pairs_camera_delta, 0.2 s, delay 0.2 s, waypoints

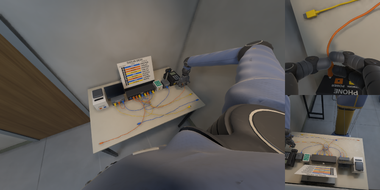R 497 -116 1172, 23 50 84, -96 26 10, 0, tips 0 -14 160, 15 2 160, -15 10 161. Base. Camera 937, 0 -61 -79

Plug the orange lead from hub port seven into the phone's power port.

position x=-5 y=+5 z=+53 rotation rx=+0.9 ry=-4.7 rz=-7.7 thumb thumb_x=+0 thumb_y=+19 thumb_z=-13 index index_x=+0 index_y=-13 index_z=-8 middle middle_x=+0 middle_y=-17 middle_z=-9 | base forward=+0 left=+0 turn_left=+0.0
